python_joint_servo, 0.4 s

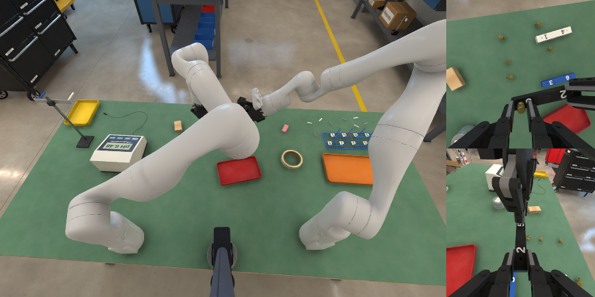R joints -28 51 -52 112 -30 20 113, 495 -59 145, 8 76 -65, 99 -2 11, 19. L joints 74 61 89 97 -71 83 -142, 498 45 151, 11 -13 -99, -28 -95 10, 21. Camera -89 -1 814, 55 -1 -83, -2 -100 0
right.servo_j([-0.495, 0.896, -0.912, 1.952, -0.531, 0.355, 1.980])
right.gripper.move(0.019)
left.servo_j([1.297, 1.069, 1.556, 1.686, -1.234, 1.451, -2.479])
left.gripper.move(0.021)

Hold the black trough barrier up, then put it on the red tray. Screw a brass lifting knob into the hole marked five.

right.servo_j([-0.496, 0.897, -0.913, 1.952, -0.531, 0.355, 1.981])
right.gripper.move(0.000)
left.servo_j([1.297, 1.068, 1.554, 1.686, -1.233, 1.450, -2.479])
left.gripper.move(0.001)
